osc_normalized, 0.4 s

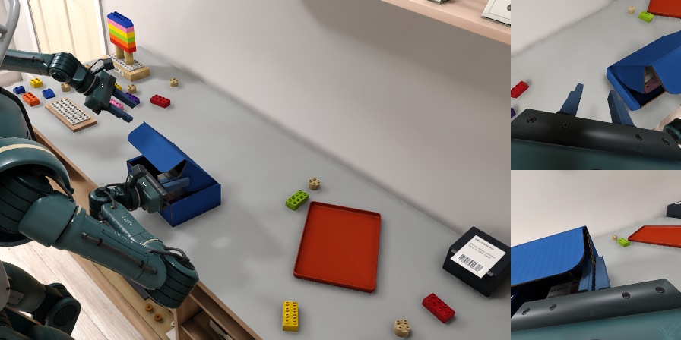R 455 -96 124, 99 -8 -12, -8 -100 -3, 2. L 486 204 170, 63 -34 -69, -65 -72 -25, 46. Base. Camera -103 -972 954, 53 59 -61, 76 -65 3

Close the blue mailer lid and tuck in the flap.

[0.000, 0.000, 0.000, 0.000, 0.000, 0.000, 0.99, 0.014, -0.085, 0.163, 0.332, 0.382, -0.456, 0.06, 0.000, 0.000, 0.000]
